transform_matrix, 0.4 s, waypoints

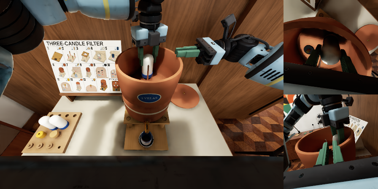R 511 -136 387, -2 100 -5, 100 2 0, 12. L 532 -24 340, -1 0 -100, 39 -92 -1, 48. Base. Head 0 51. Camera 176 0 556, 63 0 -78, 0 -100 0
right matrix: -0.004 1.000 -0.023 0.511 0.053 0.023 0.998 -0.136 0.999 0.003 -0.053 0.387; gripper: 0.012
left matrix: 0.923 0.385 -0.013 0.532 0.386 -0.923 0.002 -0.024 -0.011 -0.007 -1.000 0.340; gripper: 0.048
base: 0.000 0.000 0.000
head: 0.001 0.888

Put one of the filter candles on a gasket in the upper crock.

right matrix: 0.000 1.000 -0.024 0.511 0.063 0.024 0.998 -0.136 0.998 -0.002 -0.063 0.384
left matrix: 0.908 -0.419 -0.019 0.531 -0.419 -0.908 0.003 -0.025 -0.018 0.006 -1.000 0.340; gripper: 0.044
